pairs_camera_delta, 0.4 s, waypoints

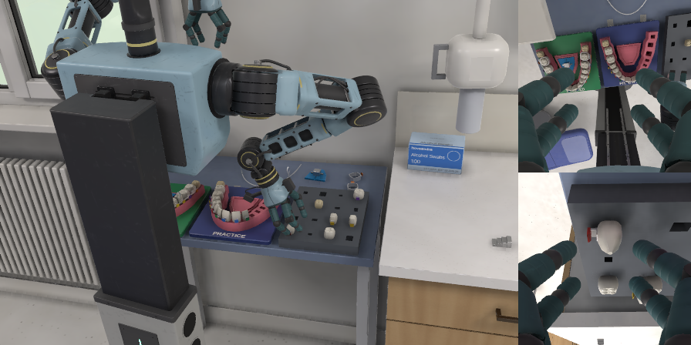R 93 130 1447, 50 80 33, 27 -51 82, 45, tips 19 -30 131, 19 31 131, -19 31 131, -19 -31 131. L -135 -358 1495, 8 86 50, 92 14 -38, 50, tips 19 33 131, 19 -33 131, -19 -33 131, -19 33 131. Base. Camera 913, -8 -86 -50

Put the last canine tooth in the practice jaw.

R: position x=+1 y=+12 z=+8 rotation rx=-0.2 ry=-0.6 rz=-0.2 grip=-15 thumb thumb_x=+0 thumb_y=+8 thumb_z=+0 index index_x=+0 index_y=-8 index_z=+0 middle middle_x=+0 middle_y=-8 middle_z=+0 ring ring_x=+0 ring_y=+8 ring_z=+0 | L: position x=+1 y=+0 z=+0 grip=+1 thumb thumb_x=+0 thumb_y=+0 thumb_z=+0 index index_x=+0 index_y=-1 index_z=+0 middle middle_x=+0 middle_y=-1 middle_z=+0 ring ring_x=+0 ring_y=+0 ring_z=+0 | base forward=+0 left=+0 turn_left=+0.0
